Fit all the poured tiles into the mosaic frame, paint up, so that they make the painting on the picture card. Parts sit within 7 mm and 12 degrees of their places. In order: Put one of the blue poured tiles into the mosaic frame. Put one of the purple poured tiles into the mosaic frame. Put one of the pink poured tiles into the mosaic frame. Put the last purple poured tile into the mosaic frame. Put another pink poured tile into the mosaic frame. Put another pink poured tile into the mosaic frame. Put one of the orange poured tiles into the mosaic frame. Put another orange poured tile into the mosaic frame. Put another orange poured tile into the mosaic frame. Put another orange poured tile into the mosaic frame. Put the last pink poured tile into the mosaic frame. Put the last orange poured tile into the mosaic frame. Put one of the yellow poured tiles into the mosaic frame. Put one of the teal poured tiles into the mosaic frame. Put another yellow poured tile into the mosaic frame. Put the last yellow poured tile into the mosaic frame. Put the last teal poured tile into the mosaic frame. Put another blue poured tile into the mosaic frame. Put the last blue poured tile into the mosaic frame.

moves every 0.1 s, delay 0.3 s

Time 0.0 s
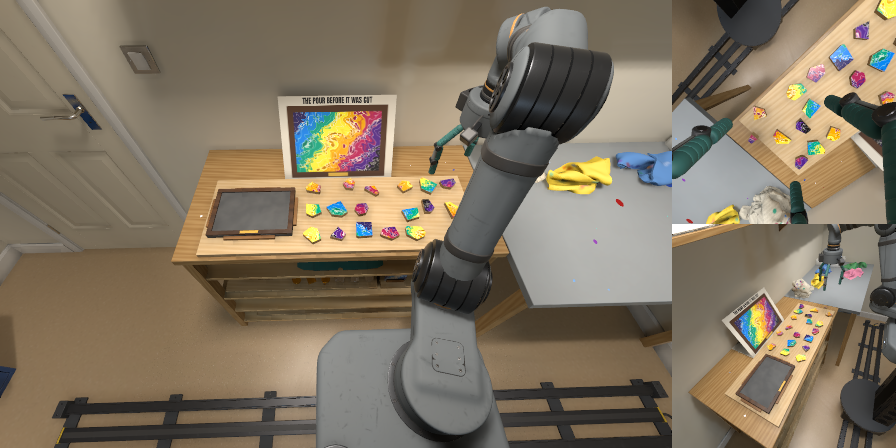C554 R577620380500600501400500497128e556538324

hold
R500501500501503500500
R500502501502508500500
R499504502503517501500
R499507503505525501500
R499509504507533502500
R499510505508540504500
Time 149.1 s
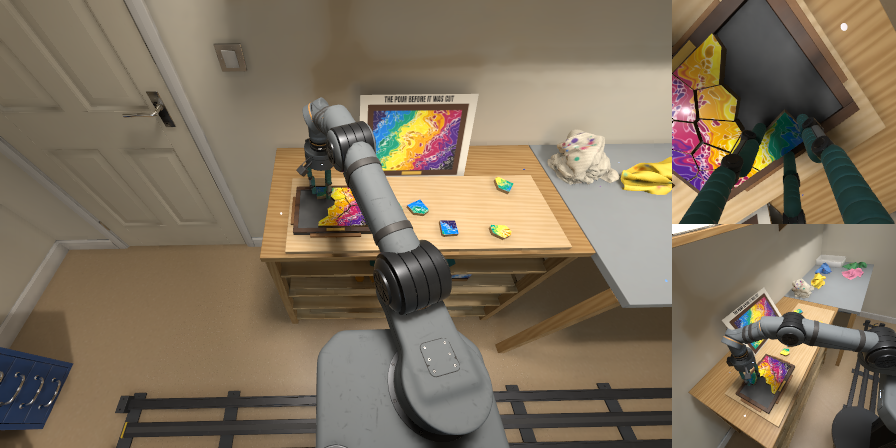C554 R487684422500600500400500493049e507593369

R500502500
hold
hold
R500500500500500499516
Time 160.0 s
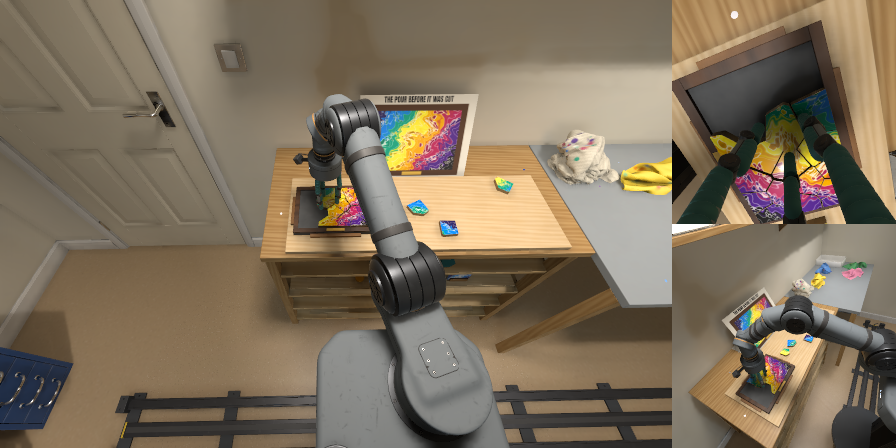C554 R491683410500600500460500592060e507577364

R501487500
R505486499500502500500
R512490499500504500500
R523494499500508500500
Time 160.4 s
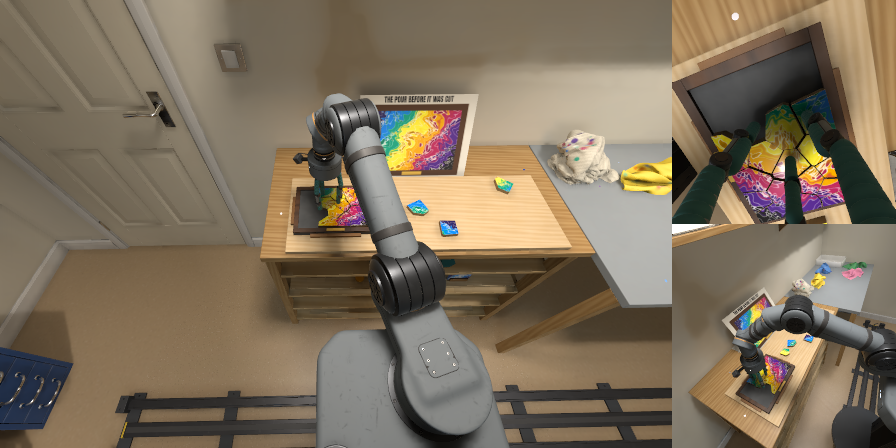C554 R491680410500600500460500592065e508576363

R533496499500512500500
R544497498500516500500
R551498498500518500500
R554500497499519500500
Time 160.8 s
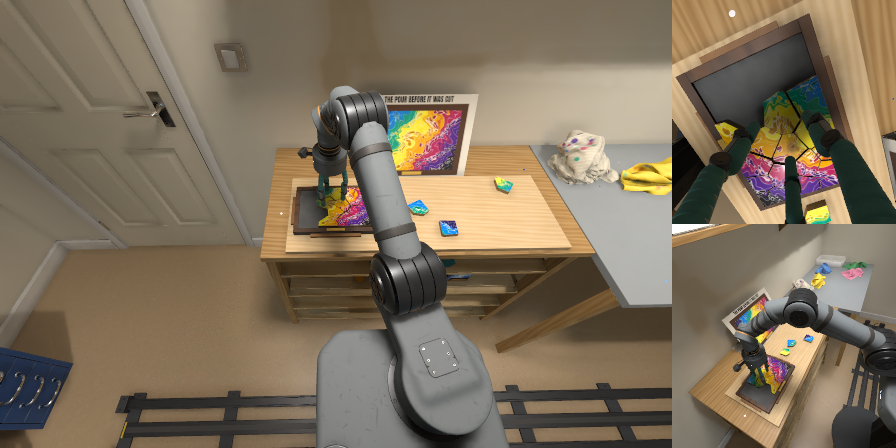C554 R498677410500600500469500595065e514571362

R553501497499519500500
R553500497500519500500
R553500497500519499500
R548503497500517499500
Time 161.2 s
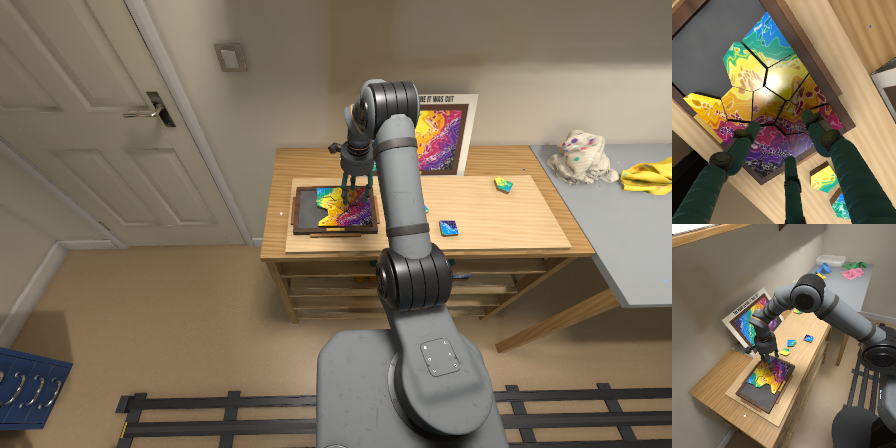C554 R521677409500600500496500600065e528567363

R541506498500515500500
R530510499500511500500
R520513499500507499500
R510510500
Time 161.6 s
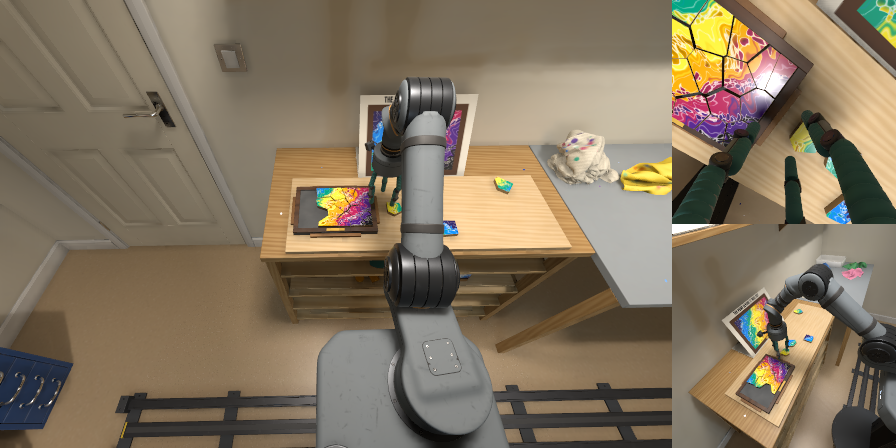C554 R543678408500600500524500597065e541566363

R503504500500501500500
hold
hold
R500504500
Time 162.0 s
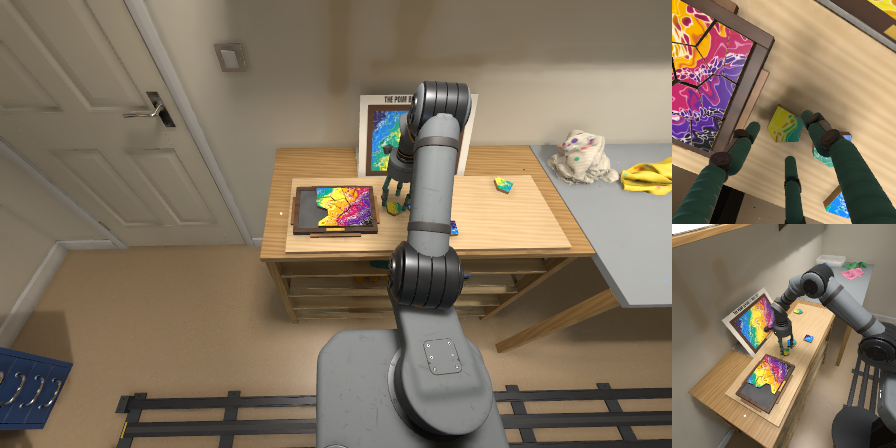C554 R551682408500600500533500594065e545569364

R501509500
R501513501
R500513501
R500510500
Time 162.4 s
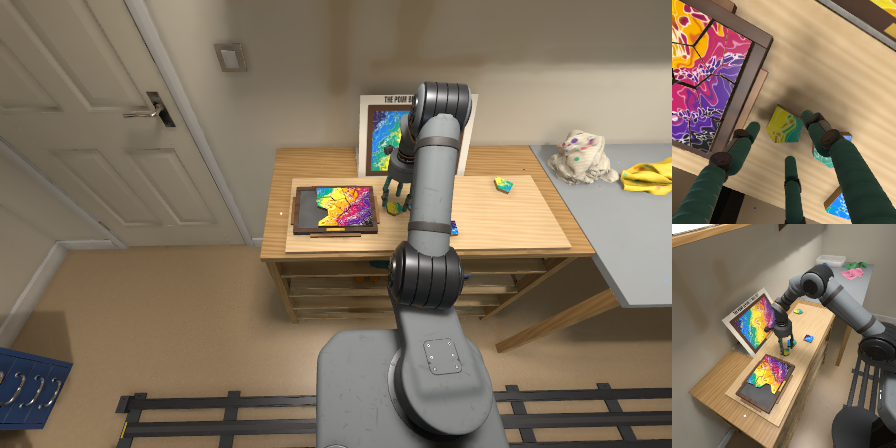C554 R551683408500600500533500594065e545570365

R500507500
hold
hold
hold
